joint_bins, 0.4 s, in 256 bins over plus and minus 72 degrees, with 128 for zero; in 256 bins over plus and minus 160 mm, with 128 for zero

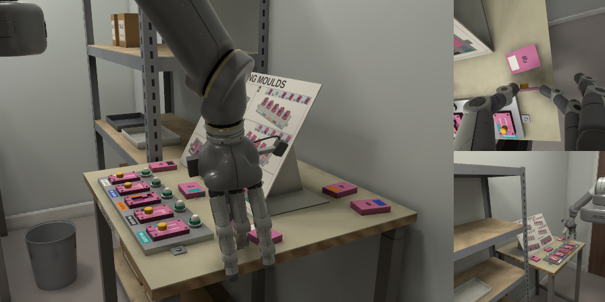R joints 87 75 47 118 97 -39 -41, 414 -243 40, 16 14 -98, -22 -96 -17, 41, tips 0 -33 176, 30 95 176, 0 31 178, -30 99 175. Torso joints 982. Base. Camera 95 -827 376, 45 85 -28, 89 -46 0

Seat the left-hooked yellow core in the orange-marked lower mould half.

143 136 127 143 65 128 170 43 128 128 128 128 128 128 128 128 128 128 128 128 128 128 128 128
